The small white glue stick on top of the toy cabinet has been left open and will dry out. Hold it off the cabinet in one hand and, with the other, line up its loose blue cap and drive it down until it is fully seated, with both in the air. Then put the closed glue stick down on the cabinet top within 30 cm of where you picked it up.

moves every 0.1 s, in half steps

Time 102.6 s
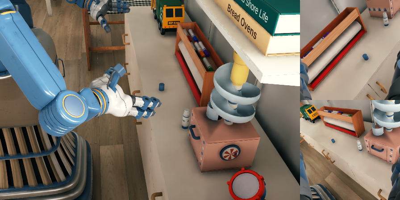C536 R490608410554528579572533439115t500428616i515570617m485570617e414547407 L469625568585528456448538424115t500572616i515429617m485429617e406537610

Li500501500m500501500
R504506507500502500500t500505500i500494500m500494500 L504504498499498503500t500495500i500506500m500506500
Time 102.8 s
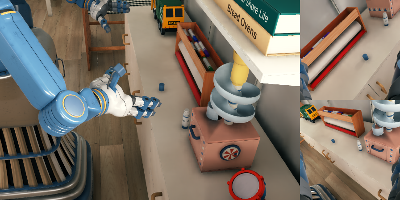C536 R490609410555528579572533439115t500428616i515570617m485570617e414547407 L469625568585528456448538423115t500572616i515430617m485430617e406537610

R506518517499506498500t500511500i500488500m500488500 L511512495499496507500t500488500i500512500m500512500
R514536533496510495500t500511500 L522524489500492513500t500488500i500512500m500512500
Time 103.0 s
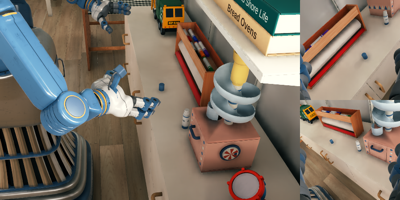C536 R491611412557528577570532436106t500435617i515563618m485563618e414547408 L471627567585531458448536422106t500565617i515437618m485437618e407537609

R522552545495516494500t500510499i500490499m500490499 L531534487500488518500t500489499i500511499m500511499
R528564558495520494500t500510499i500490499m500490499 L539542483500484522500t500490499i500511499m500511499
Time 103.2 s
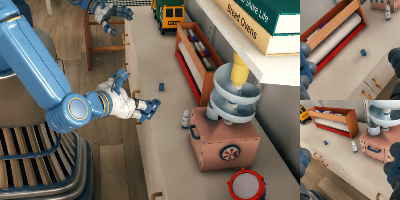C536 R494618418563528573567529431095t500440616i515557618m485557618e415547408 L475631566585537462450532420093t500559616i515443618m485443618e410538608

R530570566493522495500t500511500i500489500m500489500 L544548481500482527500t500489500i500511500m500511500
R531574567492522493500t500511500i500488500m500488500 L546552480500482527500t500488500i500512500m500512500
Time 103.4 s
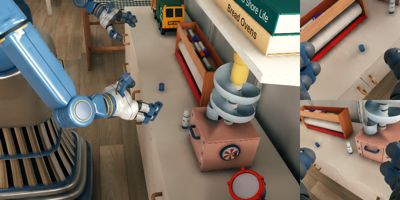C536 R498626426569528566561525425083t500446616i515552617m485552617e416548408 L480637563583546468453526416082t500553616i515449617m485449617e416540605

R531574567494522492500t500512500i500488500m500488500 L546552480500482527500t500488500i500512500m500512500
R531574567494522492500t500511500i500488500m500488500 L548552479499482530500t500488500i500512500m500512500
